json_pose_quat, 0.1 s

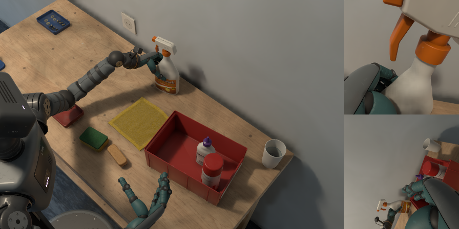R 409 -101 363, -21 97 14, 88 25 -40, 96, tips 15 -12 123, 21 106 124, 4 106 125, -13 107 122, -28 104 102. L 487 496 101, 70 -32 -64, -42 -91 0, 50, tips 16 -10 125, 21 -74 125, 4 -76 125, -13 -77 122, -27 -84 109. Camera 463 -509 1227, 3 58 -82, 100 -5 0
{"right": {"position": [0.409, -0.101, 0.363], "rotation": [0.671, -0.508, -0.416, -0.344], "gripper": 0.096, "thumb": [0.015, -0.012, 0.123], "index": [0.021, 0.106, 0.124], "middle": [0.004, 0.106, 0.125], "ring": [-0.013, 0.107, 0.122], "little": [-0.028, 0.104, 0.102]}, "left": {"position": [0.487, 0.496, 0.101], "rotation": [0.090, 0.885, -0.194, 0.413], "gripper": 0.050, "thumb": [0.016, -0.010, 0.125], "index": [0.021, -0.074, 0.125], "middle": [0.004, -0.076, 0.125], "ring": [-0.013, -0.077, 0.122], "little": [-0.027, -0.084, 0.109]}}

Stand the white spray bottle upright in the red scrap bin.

{"right": {"rotation": [0.671, -0.508, -0.417, -0.344]}, "left": {"position": [0.487, 0.496, 0.104], "rotation": [0.091, 0.886, -0.194, 0.412], "gripper": 0.035, "thumb": [0.018, -0.051, 0.114], "index": [0.020, -0.052, 0.120], "middle": [0.004, -0.064, 0.122], "ring": [-0.012, -0.071, 0.121]}}
